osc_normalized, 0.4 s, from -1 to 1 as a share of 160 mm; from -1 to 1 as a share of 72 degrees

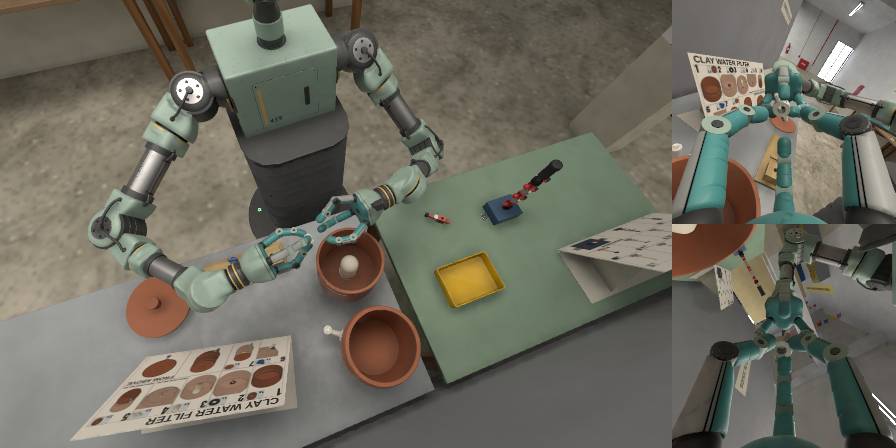R 460 -99 321, -13 99 0, -56 -7 83, 19, tips 0 -19 147, 13 7 146, -16 10 147. L 452 -41 322, 12 -99 0, -56 -7 83, 42, tips 0 29 147, 25 -15 146, -25 -14 146. Base. Camera 707 -144 1008, -34 18 -92, 40 92 3

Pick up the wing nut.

[-0.004, 0.007, 0.003, 0.000, 0.000, 0.000, 0.95, 0.000, 0.007, -0.007, -0.008, -0.005, -0.007, 0.005, -0.006, -0.001, -0.004, 0.011, 0.002, 0.000, 0.000, 0.000, 0.41, 0.000, 0.000, 0.000, 0.000, 0.000, 0.000, 0.000, 0.000, 0.000, 0.059, 0.037, 0.078]
